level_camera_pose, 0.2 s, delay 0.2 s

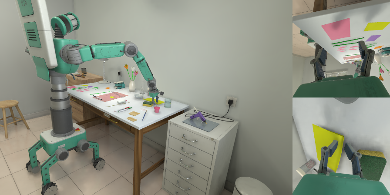R 113 506 1486, 24 91 35, -62 42 -66, 21. L -850 440 1961, 45 82 -36, 63 0 78, 87. Base. Camera 1170, 1 30 95, 100 -5 0
R528626622524591535438542434021 L287610740545582464563500578087 B500500500

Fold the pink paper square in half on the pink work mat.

R529627621524590535438542434021 L288610740
